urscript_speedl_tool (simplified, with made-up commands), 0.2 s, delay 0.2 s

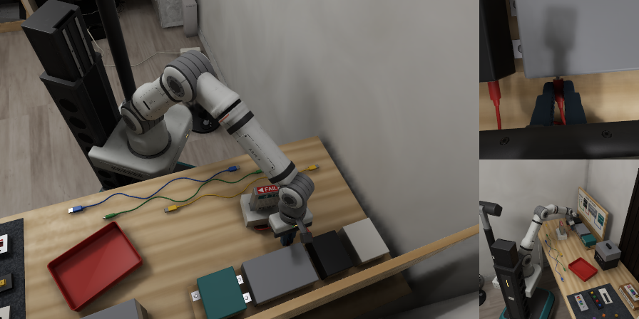R 217 890 309, 9 97 -22, -94 1 -35, 11. Base. Camera 940, 7 84 54, 100 -9 0

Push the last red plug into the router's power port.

speedl(in_tool([0.025, 0.001, -0.001, 0.00, 0.05, 0.00]), a=5)
rq_move(255)
set_base([0.000, 0.000, 0.00])
